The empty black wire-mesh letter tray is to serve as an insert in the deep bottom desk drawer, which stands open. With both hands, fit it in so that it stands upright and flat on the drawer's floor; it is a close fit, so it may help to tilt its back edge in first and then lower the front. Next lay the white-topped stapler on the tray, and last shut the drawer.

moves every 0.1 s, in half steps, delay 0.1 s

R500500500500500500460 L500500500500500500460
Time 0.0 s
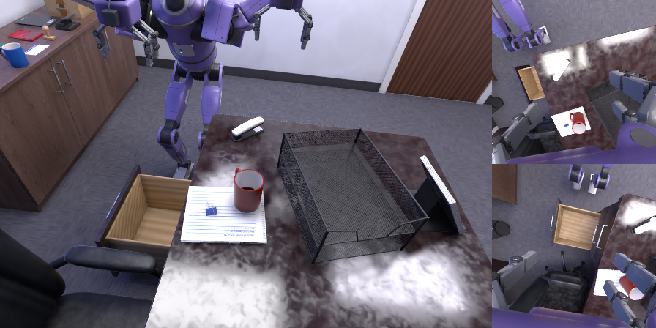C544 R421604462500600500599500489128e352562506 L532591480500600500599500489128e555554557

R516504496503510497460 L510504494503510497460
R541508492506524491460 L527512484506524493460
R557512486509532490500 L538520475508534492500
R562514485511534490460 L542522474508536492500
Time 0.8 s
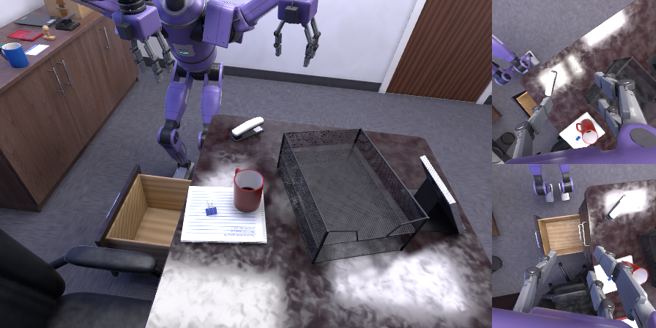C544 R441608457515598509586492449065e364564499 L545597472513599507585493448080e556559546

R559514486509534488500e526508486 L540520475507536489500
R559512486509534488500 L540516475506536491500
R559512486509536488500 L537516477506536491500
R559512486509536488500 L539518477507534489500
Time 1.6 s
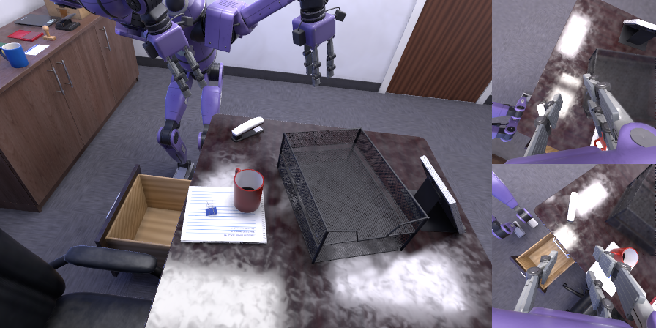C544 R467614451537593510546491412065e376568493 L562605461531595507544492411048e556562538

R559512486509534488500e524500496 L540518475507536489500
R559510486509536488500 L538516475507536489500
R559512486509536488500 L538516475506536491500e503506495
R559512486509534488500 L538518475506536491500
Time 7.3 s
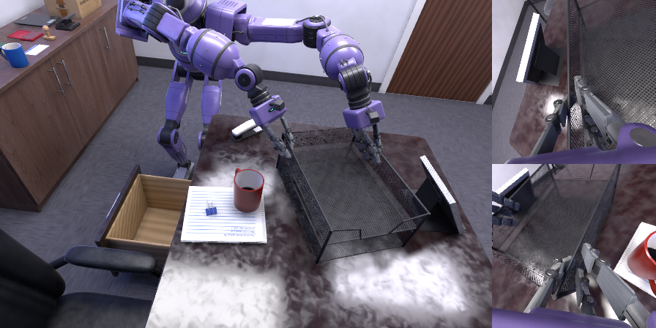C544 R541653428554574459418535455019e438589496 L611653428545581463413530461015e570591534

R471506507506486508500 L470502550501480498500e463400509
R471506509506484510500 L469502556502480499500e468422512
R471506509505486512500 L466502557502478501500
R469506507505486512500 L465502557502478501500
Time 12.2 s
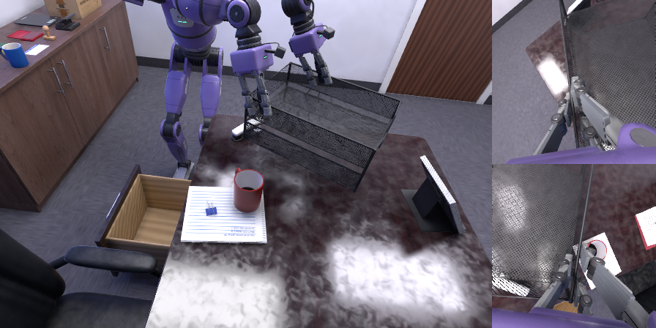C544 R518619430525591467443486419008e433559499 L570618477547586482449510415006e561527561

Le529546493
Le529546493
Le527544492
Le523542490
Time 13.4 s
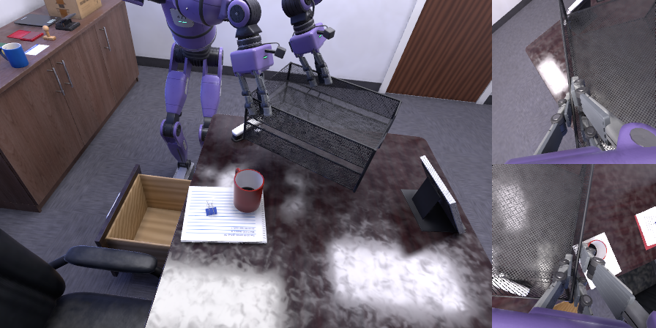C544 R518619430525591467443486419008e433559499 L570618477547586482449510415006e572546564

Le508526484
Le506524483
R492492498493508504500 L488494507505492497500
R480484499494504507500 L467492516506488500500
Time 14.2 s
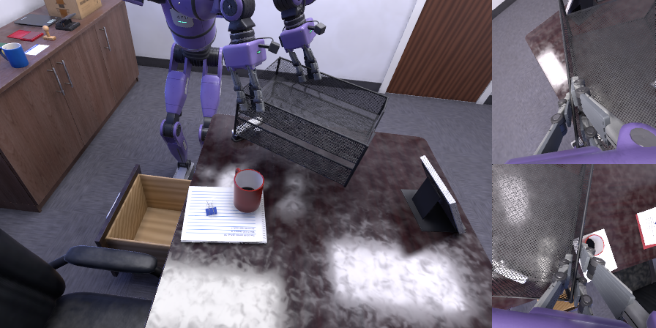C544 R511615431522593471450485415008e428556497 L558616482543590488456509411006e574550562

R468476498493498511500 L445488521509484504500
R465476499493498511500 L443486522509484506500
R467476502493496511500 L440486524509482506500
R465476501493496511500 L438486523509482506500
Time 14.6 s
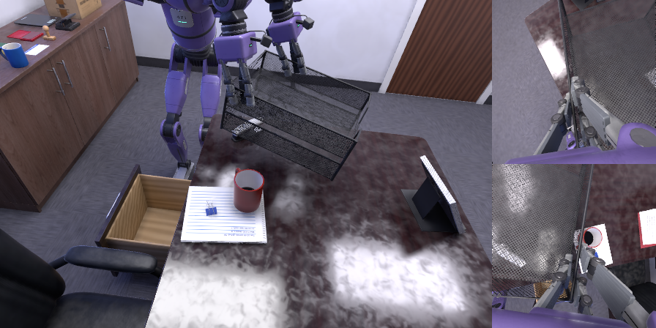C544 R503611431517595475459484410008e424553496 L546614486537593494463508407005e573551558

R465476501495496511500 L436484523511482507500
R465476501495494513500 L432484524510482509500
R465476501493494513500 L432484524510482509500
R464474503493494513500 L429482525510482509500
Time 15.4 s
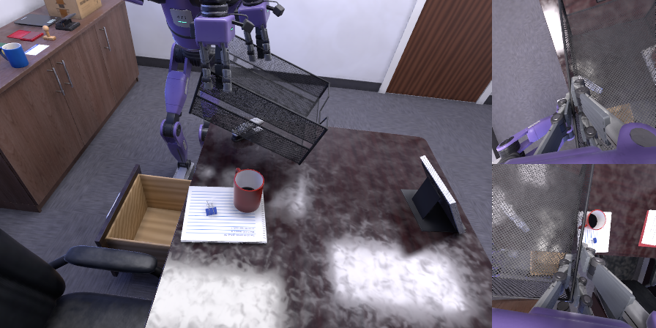C544 R485602434505598483482484403008e415546496 L515608497521598505482509402005e570552542

R439486505492496508500 L411488518510486509500e472496426
R433488505492498506500 L407488515511488507500e463492418
R422490505493500504500 L404490512511490505500e455494410
R416494505491504504500 L403496508e448498406
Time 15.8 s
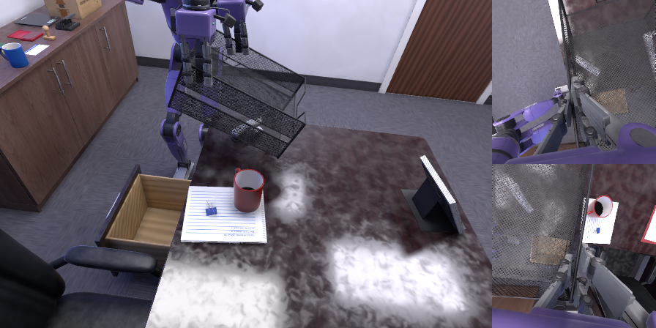C544 R470600435501599485490485402008e402542495 L495606500515599508488510401005e564551527

R412498504 L406500504e440496406
R410500504 L408500503508498500500
R408502503490508499500 L409500501
R408504503 L409502501508498500500
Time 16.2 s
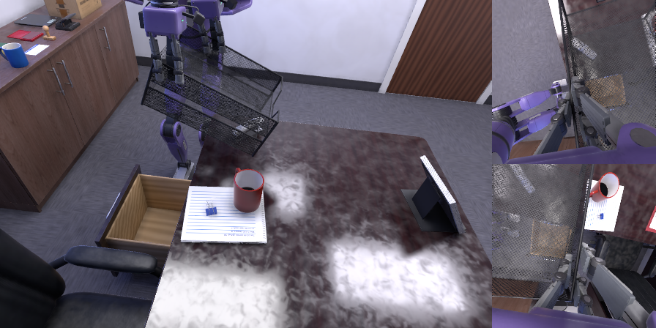C544 R450601436500599485489485402008e382540496 L476607501514599509487510401006e550550509

R409502501490508499500e413486523 L409502501508498500500
R410502504490508499500e414488527 L409502501508498500500
R410502504490508499500e418492528 L411502502508498500500
R410502504490508499500e420494531 L411502502509498498500e409510443
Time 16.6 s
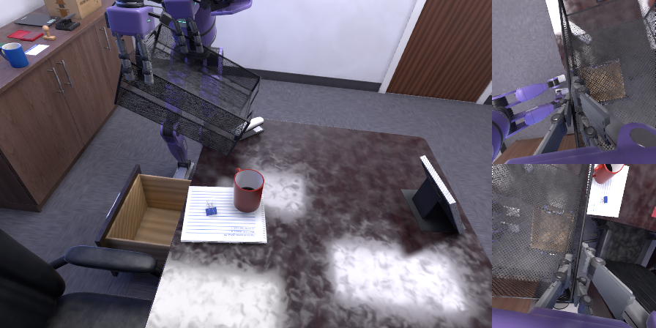C544 R430602437500599485487485402009e365540500 L457608501515599508485511402006e532550494

R410502504490508499500e421498535 L411502500507498498500e408512447
R410502504490510499500e424500536 L411502500e408508457
R412502504e428500539 L413502500508498500500e409504468
R412502506490508499500e432502540 L413502500508498500500e410502472
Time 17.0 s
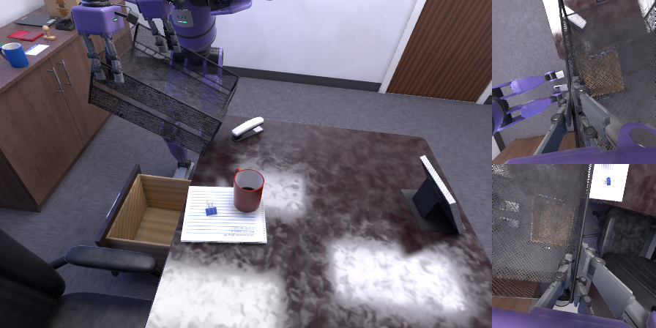C544 R410603438501599485485485402008e350541507 L438609502516598508484511402006e512551485

R412504504490508499500e435504543 L413502500508498500500e411498477
R412504504e439504542 L409504499506498500500e412492488
R417508501491506504500e449506538 L412510498507496504500e422500490
R424510497492504508500e461506529 L415514494508496508500e434514491
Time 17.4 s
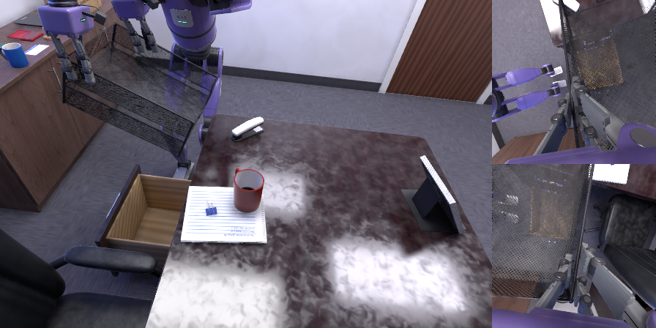C544 R391605439500599485485485402008e339543514 L419611502516598508482511402006e493550482

R438516492493502513500e477504519 L423522493509492513500e451524491
R452522487492500516500 L430530490509490515500e463534490
R462524486492498516500 L437532488508490517500e476550488
R471524486491498518500 L445532488510490517500e487550488
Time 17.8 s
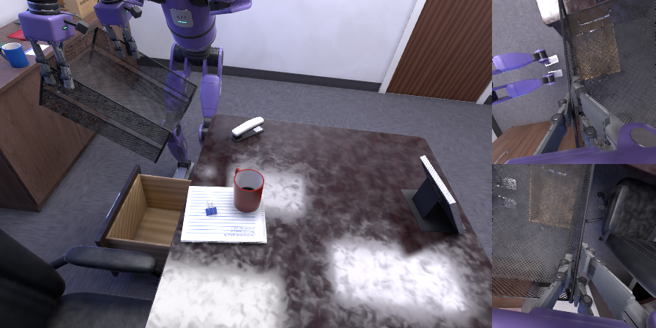C544 R379610436490599486490485402008e337544514 L404618501505599510485511402006e484556480

R476524488491498518500 L452532487510490517500e494544492
R480522489492498516500 L455526488511490515500e493536494
R487516493491498510500 L467518491510492511500e493526496
R495506497
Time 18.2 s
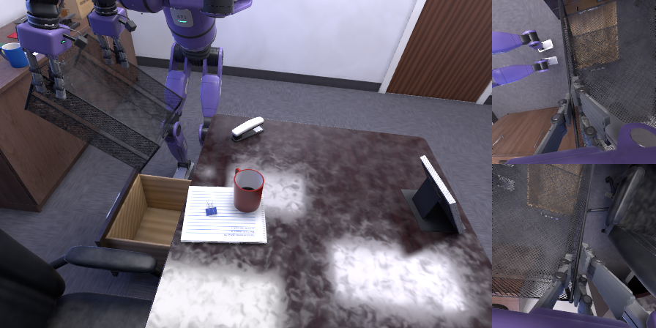C544 R374615434480597487495486401008e340546512 L395625500493599512488511401006e483563479

hold
hold
hold
R504502499 L497498495
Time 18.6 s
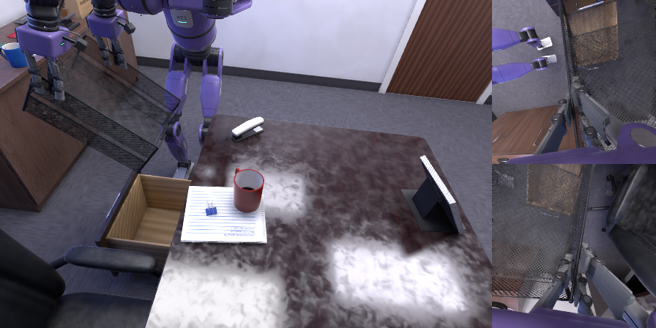C544 R374615434480597487496486401008e340546512 L395625500493599512488511401006e483563479

R504510499e484520506 L497506495e503536495
R504520501e479542503 L499518496e502562492
R502532501e477552502 L499528496e503572490
R502538499e479556503 L498534493e500572492
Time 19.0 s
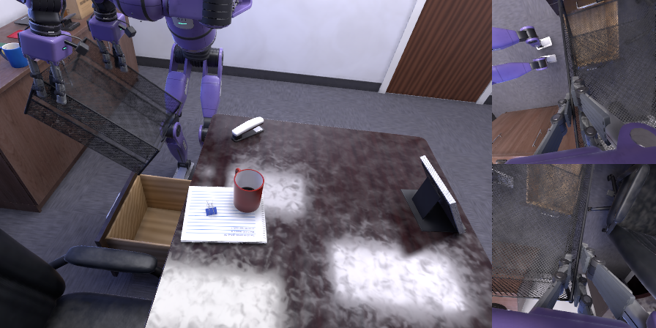C544 R374620434480597487496486401008e338553510 L395629500493599512488511401005e482573477

R502544501e481560501 L499540496e500574492
R504544501e481560503 L499540496e500574492
R504542501e481560501 L499538496e500572492
R504542501e483558502 L499538496510498501500e500568492
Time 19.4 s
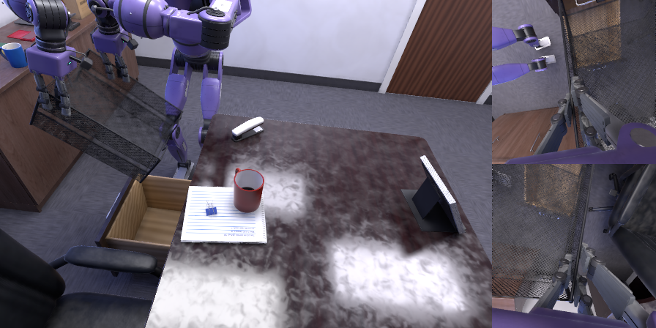C544 R374630434480597488496487401008e336567509 L395639500493599512488511401005e482588475

R502542501e483554502 L497538495e500564492
R504542501e483556502 L497540495e500566492
R504542501e483558502 L499538496e500566492
R504542501490504499500e483558502 L499538496e500566492
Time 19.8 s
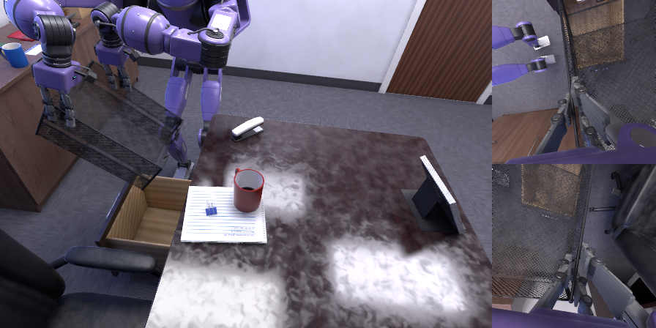C544 R374641434480597488496487401008e334580508 L395649500493599513488512401006e481601474

R504542499e483556502 L498538493e500564492
R504542499e483556502 L497540495e500564492
R504542501e483556502 L499540496e500562492
R504538501e483554502 L499534496e500560492
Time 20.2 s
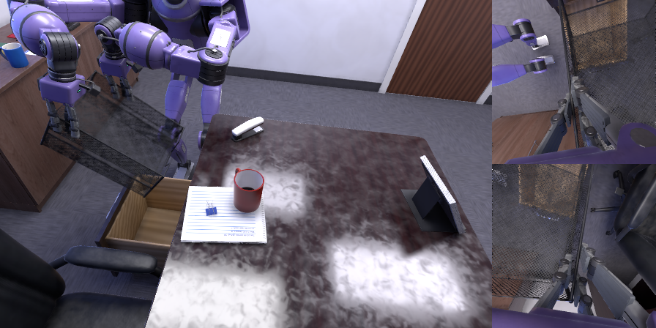C544 R373651434480597488495487401008e332592506 L395659499493599513488512401006e480614472

R504536501e483552502 L499534496e498558491
R504538501e483554502 L497536495e498560491
R504538501e483554502 L497536495e498560491
R504536501e483552502 L497532495e498556491
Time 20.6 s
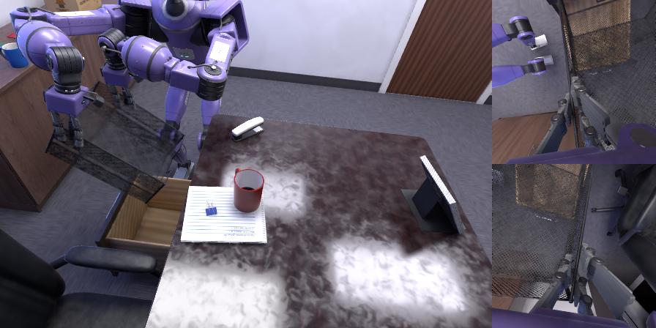C544 R373659433480597488495487401008e331604505 L395668499493599513488512401006e479626470

R504534501e484552500 L499532496e498554491
R504534501e485552500 L499532496e499556489
R504534501e484556500 L499532496e497560489
R504534501e484560500 L497534495e495562488
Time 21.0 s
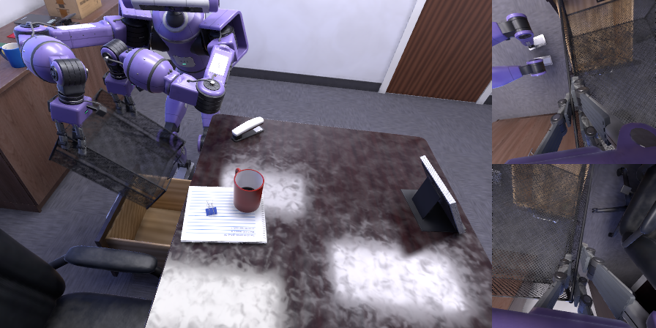C544 R373668433480597488495487401008e329616503 L395676499493599513488512401006e477638468

R504532501e484560500 L497530497e493560488
R503524503e484558498 L499522498506498502500e493556488
R503512503487504501500e487544501 L499512498e496544493
Re488526505 Le499526498
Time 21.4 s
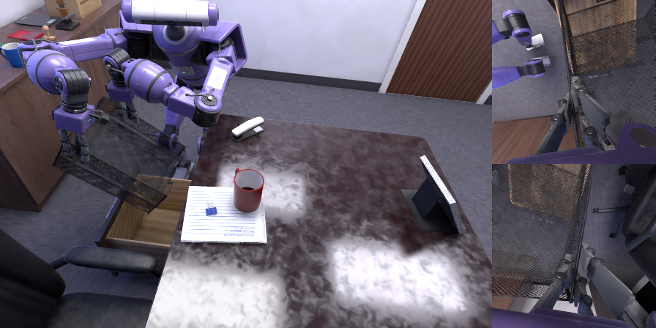C544 R373674434479597488495486401008e328628501 L395683499493599512487511401005e475649466

R506496502
hold
hold
hold
Le513478497
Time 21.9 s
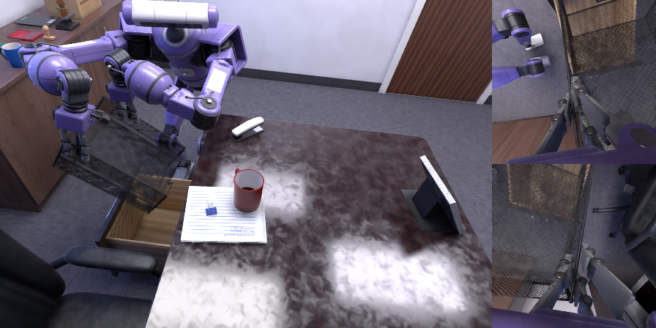C544 R373673434479597487495486401008e328629500 L395683500492599511488510401005e475650466

Le525438492
Le527412492
Le521410497
Le520404503
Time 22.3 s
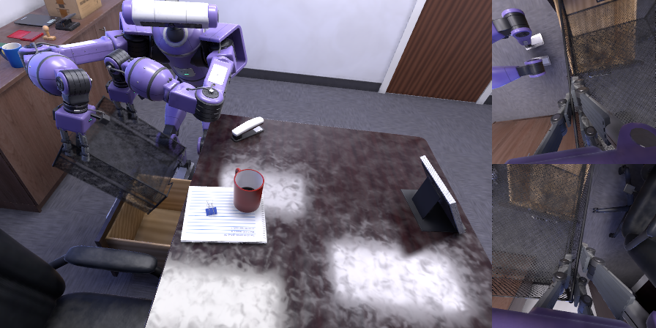C544 R374673434479597487495486401008e328629501 L395683500492599512488511401006e479633464

Le516404508
Le511410513
Le506412518
Re492498508 Le498412522
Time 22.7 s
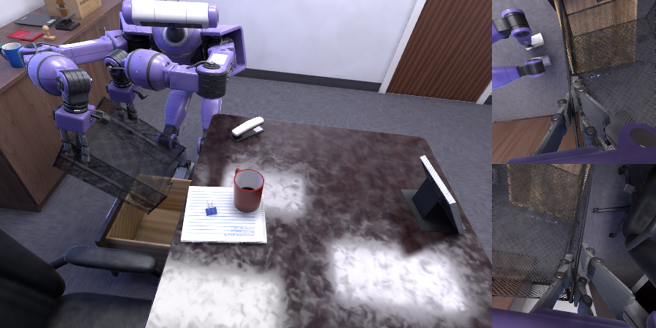C544 R374673434479597487495486401008e328628501 L395683500492599512488511401006e480612467

Le495416528
Le490422530
Le487424534
Le482426539
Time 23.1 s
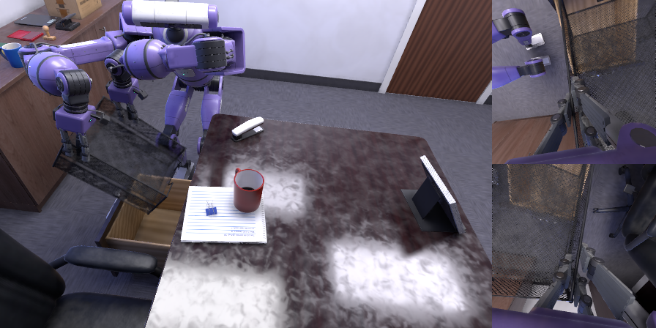C544 R373673434479597487495486401008e328628501 L395683499492599512487511401006e478594474

Le486450529
hold
hold
hold
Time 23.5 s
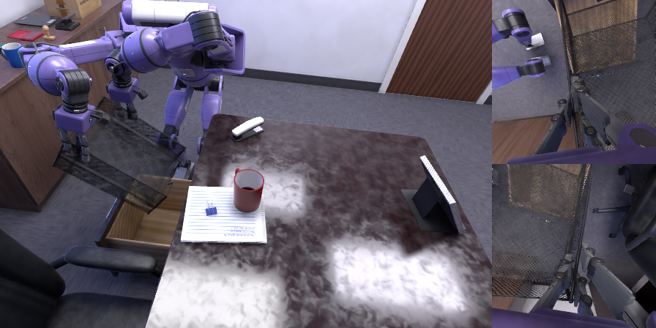C544 R374673434480597487495486401008e328629501 L395683500492599512488511401006e475586479

R506520502 L501516496e500530484
R508544500488502499500 L503540495507498498500e502554469
R509558498 L503552495e506574460
R508558500 L503552495e511584459
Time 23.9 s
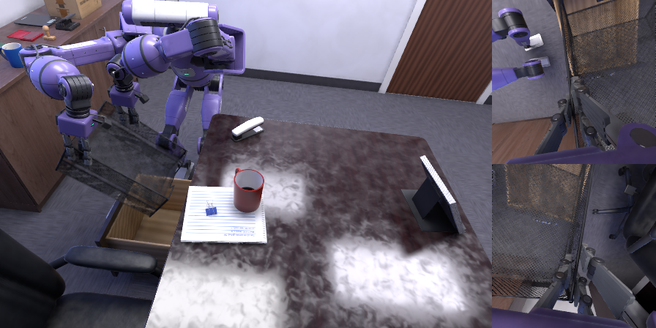C544 R374681434481597487495486401008e327632501 L396691499493599511488511401006e475594475

R512558501 L503554497e507584465
R512560501490502499500 L503556495509496498500
R510562501 L503558495
R510564503 L503560495
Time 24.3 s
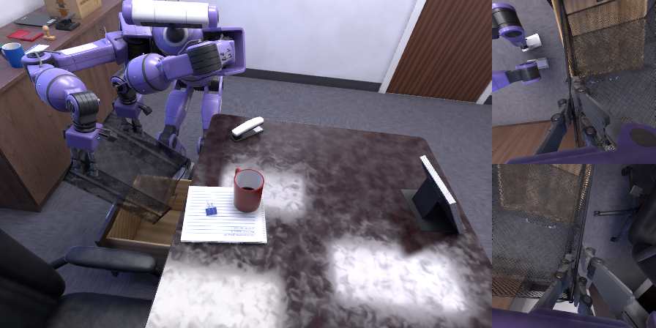C544 R376694433481597487496486401008e327637501 L397704499494599512488511401006e474606470

R512566503 L505562495507496498500
R512568501488502499500 L506564493e490548489
R510570501 L504566493e490544491
R512572501490502497500 L504566493507496498500e490550491
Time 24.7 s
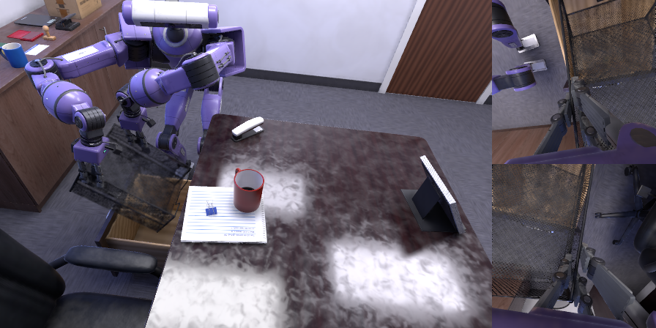C544 R377709433482597486496485401009e328644500 L399719499494599511488511401006e471615468

R518572501 L510566492e494552492
R526574503 L519568492e504554491
R537568501 L529564491e519548490
R548562500 L542558490507496498500e525544492
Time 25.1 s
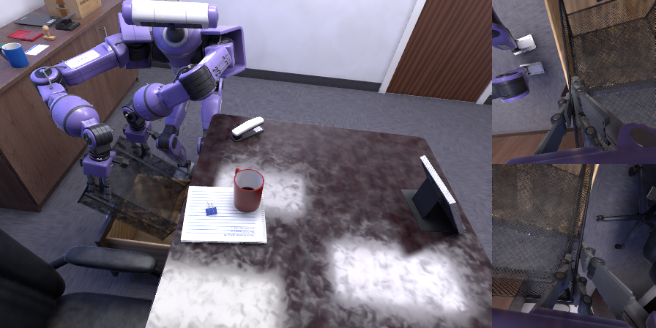C544 R382725433483597486496485401008e331652498 L403734499495599511489511401006e470624466

R556552498 L551548488e539534492
R563546498 L555540487e545530493
R563544498 L557538488e547526494
R560542499 L555536487e547526496
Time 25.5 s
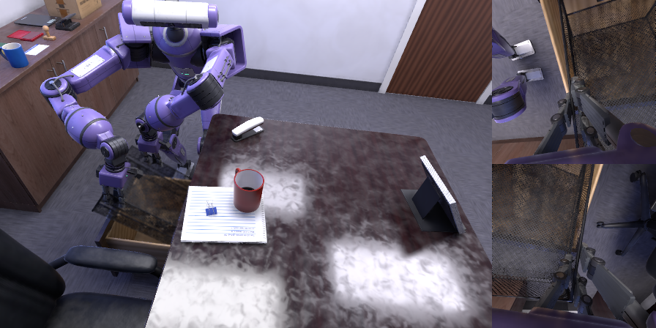C544 R393735431483598486496485401008e340659493 L414745497495599511489510401006e477630465

R558542501 L552534491e544524497
R556540500490502497500 L548532490507496496500e535522499
R548544500489504495500 L542536490508496494500e523524500
R539548502488504491500 L535540491507496489500e506526500
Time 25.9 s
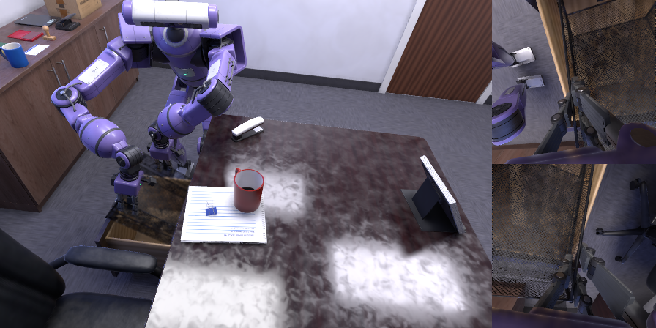C544 R403744430485598486495485401008e348665490 L425753496497599511489511401006e484635464

R528554503489504487500 L525542492506496485500e485530500
R519558505488504482500 L516544494505496483500e470534503
R513560505488504482500 L510544492505496481500e464536505
R511562505489504480500 L508546494505496481500e461540506
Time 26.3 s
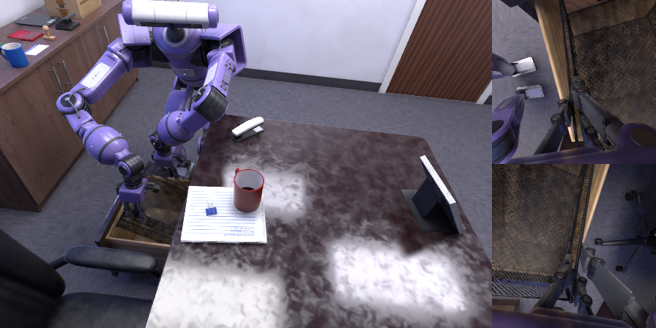C544 R407756430497599484494484401008e348672493 L429764496509599510491511401006e477642465

R509564504490506483500 L506546493505496481500e463542507
R509562506490506483500 L506546493505496483500e466544510
R509558506489506485500 L506546493504496485500e470544511
R509558506489506485500 L503544495504494485500e472546513
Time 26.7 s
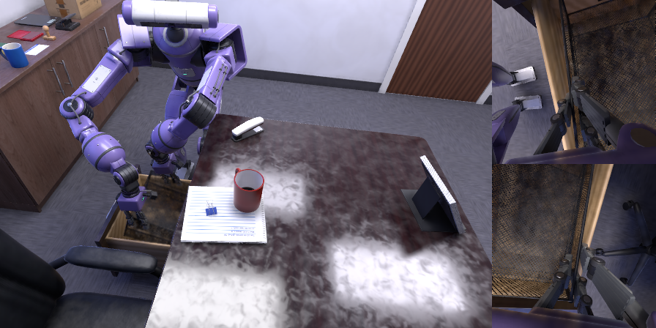C544 R408769430509598483491484402008e346679497 L431775496522597509492511401006e468651467

R509556506491506487500 L502542494504494486500e478546513
R507550504490506489500 L500538492503494488500e482542514
R509548506490508489500 L502536492505494489500e484540514
R507546506492508490500 L500532492505494489500e486540515
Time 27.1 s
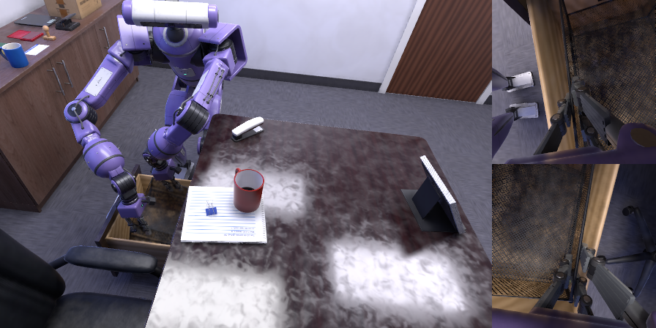C544 R408780430518597482490483402008e348685500 L432784496531595508493511401006e462660470

R509544506492506490500 L500530492504494491500e501546513
R509538506492508492500 L500526492504494491500e511550513
R509524506 L500514492e513534507
hold
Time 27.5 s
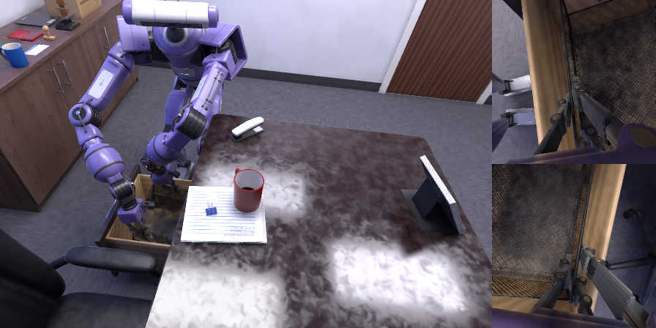C544 R408787430523595481489484402008e350689502 L432791496536593508494511401006e461669473

hold
hold
Le490492499
L498496491e465474501
Le447464505
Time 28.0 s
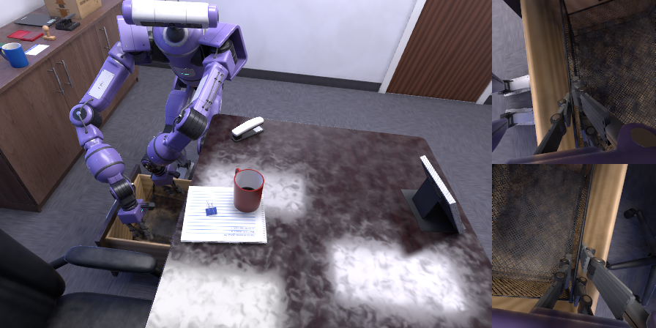C544 R408787430523596481489484402008e350689502 L432791496535593508494511401007e458666473

Le442462510
Le426454516
Le435462518
R507504504 L498494491503496497500e446472517
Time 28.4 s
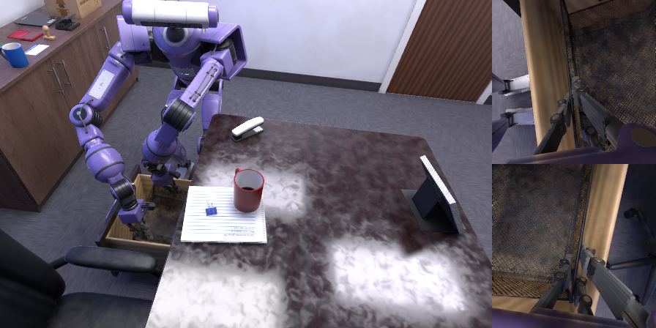C544 R408787430523595481489483402008e350689502 L432791496535593508494511401007e445658476

Le480490507
R505502505
hold
hold
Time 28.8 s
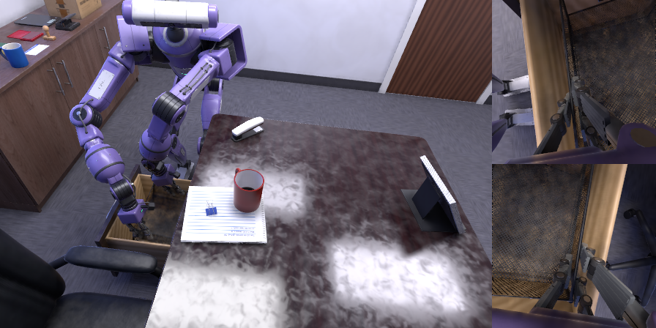C544 R408787430523595481489483402008e349689502 L432791496535593507493510401006e441656478

R509522504493506494500 L498510491504494493500e522530495
R511542505494506492500 L500526492504494491500e529556499
R508552508494508492500 L502536494504494491500e534566503
R509546506492508492500 L501534490504494491500e533566507
